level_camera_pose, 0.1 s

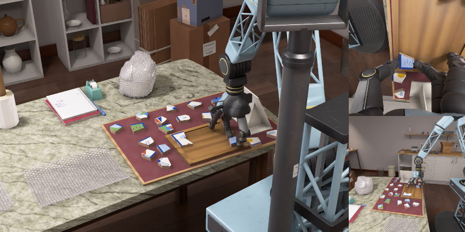R 185 1076 1577, 3 100 -4, -45 5 89, 35, tips 0 -31 176, 30 106 171, 0 27 178, -30 106 171. Base. Camera 1878, -1 53 85, 100 2 0
R546769644503600496455505589035t500500500i500500500m500500500r500500500 B500500500

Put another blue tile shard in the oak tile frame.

R547769644503600496455505589020t500505499m500493498
